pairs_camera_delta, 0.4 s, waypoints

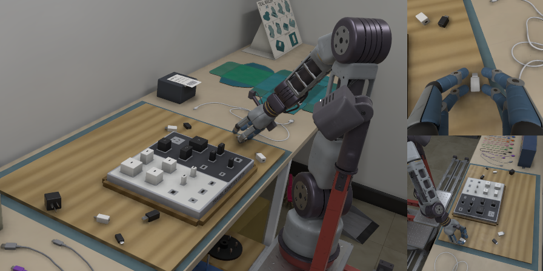R 131 -7 1723, -52 49 70, 68 -26 69, 22, tips 18 -19 147, 18 19 147, -18 20 147, -18 -21 147. Base. Camera 789, 11 -89 -45

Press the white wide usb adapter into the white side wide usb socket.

position x=+0 y=+1 z=+0 rotation rx=-0.1 ry=+0.0 rz=+0.0 grip=-16 thumb thumb_x=+0 thumb_y=+9 thumb_z=-3 index index_x=+0 index_y=-11 index_z=-3 middle middle_x=+0 middle_y=-11 middle_z=-3 ring ring_x=+0 ring_y=+12 ring_z=-3 | base forward=+0 left=+0 turn_left=+0.0
